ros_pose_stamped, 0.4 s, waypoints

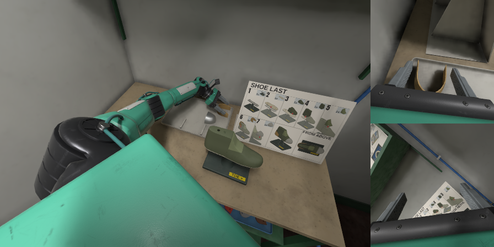R 607 -242 381, 91 40 7, 34 -67 -66, 110. L 741 398 46, 35 -77 -53, -91 -41 0, 78. Base. Head 47 49. Camera 108 58 690, 44 48 -76, 73 -68 0
right_pose: {position: {x: 0.6072, y: -0.2421, z: 0.3808}, orientation: {x: -0.674, y: 0.105, z: -0.617, w: 0.393}}
right_gripper: {position: 0.1100}
left_pose: {position: {x: 0.7411, y: 0.3981, z: 0.0458}, orientation: {x: 0.735, y: -0.473, z: 0.409, w: 0.263}}
left_gripper: {position: 0.0784}
base: {forward: 0.0000, left: 0.0000, turn_left: 0.000}
head: {pan: 0.825, tilt: 0.856}

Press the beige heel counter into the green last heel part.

right_pose: {position: {x: 0.6071, y: -0.2421, z: 0.3808}, orientation: {x: -0.674, y: 0.105, z: -0.617, w: 0.393}}
left_pose: {position: {x: 0.7414, y: 0.3976, z: 0.0418}, orientation: {x: 0.735, y: -0.472, z: 0.409, w: 0.262}}
base: {forward: 0.0000, left: 0.0000, turn_left: -0.001}
